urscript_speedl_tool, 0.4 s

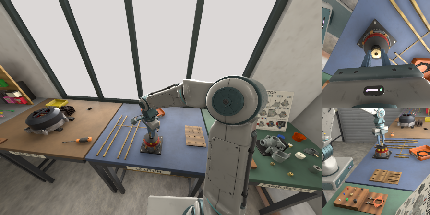R -60 507 423, 1 100 0, -63 1 78, 26. Base. Camera 618, 0 60 80, 100 0 0

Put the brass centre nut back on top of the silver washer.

speedl(in_tool([0.000, -0.002, 0.001, 0.00, 0.02, 2.07]), a=5)
rq_move(216)
set_base([0.000, 0.000, 0.000])
